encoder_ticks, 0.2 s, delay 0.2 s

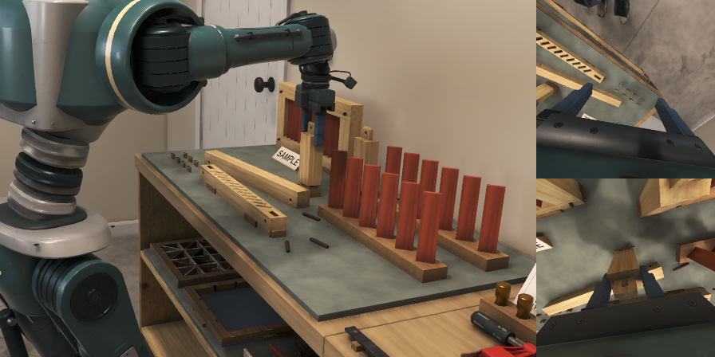R joints 95 10 -106 50 -76 82 61, 605 -98 150, 0 0 -100, -39 -92 0, 48. L joints 120 53 -101 107 -69 97 -126, 418 237 308, 0 0 -100, 0 100 0, 110. Torso joints 462. Base. Camera -611 -1037 484, 72 64 -27, 67 -74 4
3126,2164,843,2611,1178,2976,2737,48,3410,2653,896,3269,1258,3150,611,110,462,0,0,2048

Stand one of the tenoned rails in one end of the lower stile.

3125,2163,843,2609,1178,2977,2736,38,3410,2653,896,3269,1258,3150,611,110,462,0,0,2048
